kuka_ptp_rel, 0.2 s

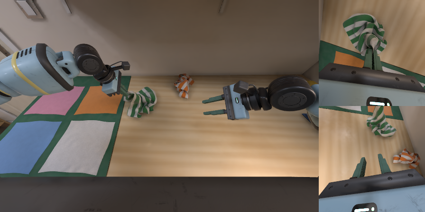R joints 120 73 -98 130 96 -40 -47, 446 -187 973, 32 65 -69, 91 1 42, 36. L joints 114 45 -87 103 85 -71 -27, 557 163 942, 24 -27 -93, -97 -9 -23, 3. Torso joints 406. Base. Head 0 52. Camera 189 0 1304, 62 0 -78, 0 -100 0

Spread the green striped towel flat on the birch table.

L: PTP_REL {A1 0.19, A2 0.35, A3 0.43, A4 1.25, A5 -0.03, A6 0.07, A7 0.86}
L: GRIP(0.2)
